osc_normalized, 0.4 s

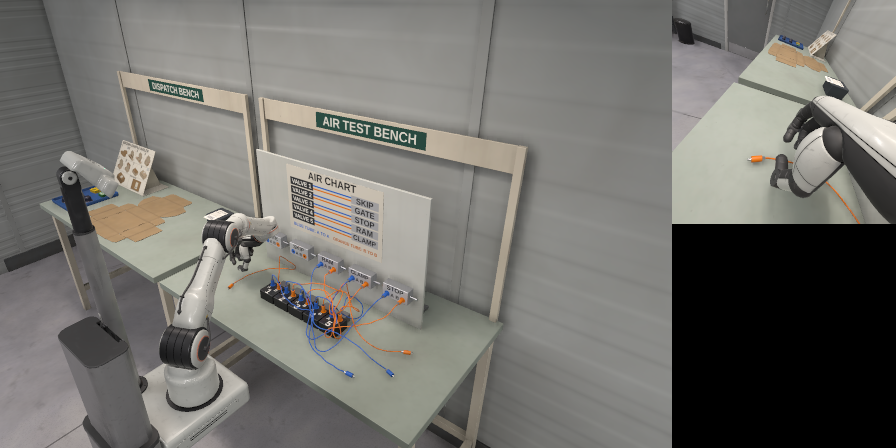R 601 465 941, -25 12 -96, 19 98 7, 13, tips 24 42 155, 25 92 156, 8 61 105, -14 57 94, -31 55 84. Base. Camera -430 -1017 2063, 67 58 -46, 65 -76 -2

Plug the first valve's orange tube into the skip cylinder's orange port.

[-0.021, 0.068, -0.217, -0.077, 0.126, 0.321, 0.81, 0.000, 0.000, 0.000, 0.000, 0.000, 0.000, 0.000, 0.000, 0.000, 0.000, 0.000, 0.000, 0.000, 0.000, 0.000, 0.000, 0.000, 0.000]
